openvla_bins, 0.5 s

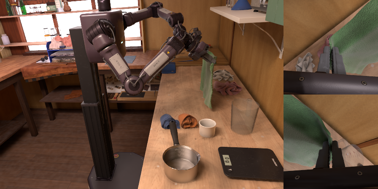R 376 -174 1113, 83 54 15, 31 -22 -93, 5. L 403 -270 1316, 82 55 15, -47 81 -35, 4. Base. Camera 1514, -7 -91 -42

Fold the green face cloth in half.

113 153 142 127 126 132 5 113 152 141 128 126 131 5 128 128 128
